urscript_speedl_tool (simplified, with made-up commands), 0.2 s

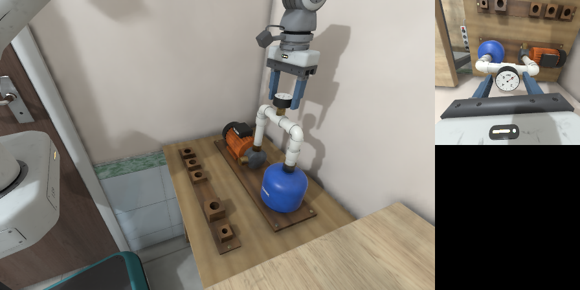R 175 196 492, 1 100 0, -52 1 85, 66. Base. Camera 514, 1 57 82, 100 -1 0

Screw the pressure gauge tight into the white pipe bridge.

speedl(in_tool([0.011, 0.002, -0.113, 0.04, -0.02, -0.04]), a=5)
rq_move(45)
set_base([0.000, 0.000, 0.00])
